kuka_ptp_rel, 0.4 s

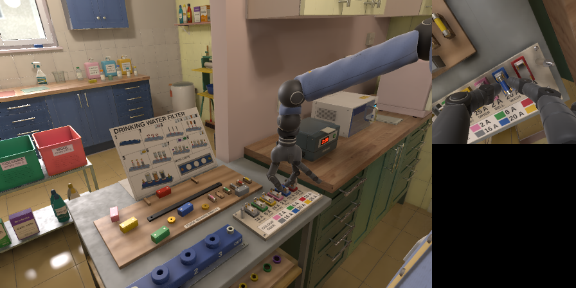R joints 118 55 -130 120 -69 6 -90, 640 -373 38, -1 -1 -100, -50 -86 1, 66, tips 0 -16 177, 15 15 178, -15 129 153. Torso joints 677. Base. Camera 107 310 596, 75 -52 -41, -59 -81 -4

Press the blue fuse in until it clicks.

PTP_REL {A1 0.26, A2 0.01, A3 0.16, A4 0.14, A5 -0.25, A6 0.25, A7 0.14}
GRIP(65.2)
